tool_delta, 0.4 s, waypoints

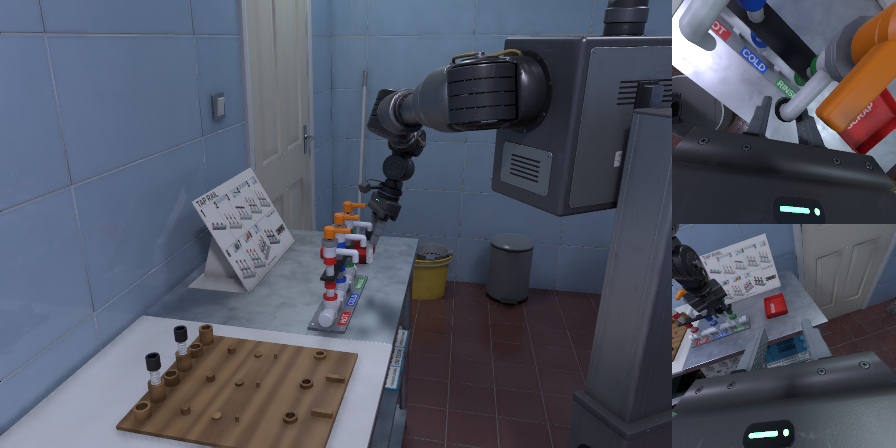R 472 389 1533, -86 34 37, 39 0 92, 48. L 95 526 1394, -35 93 -10, -27 0 96, 34. Camera 682, 0 33 94, 100 1 0

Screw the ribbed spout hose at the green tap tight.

R501499500500500500500 L503497501467499587500
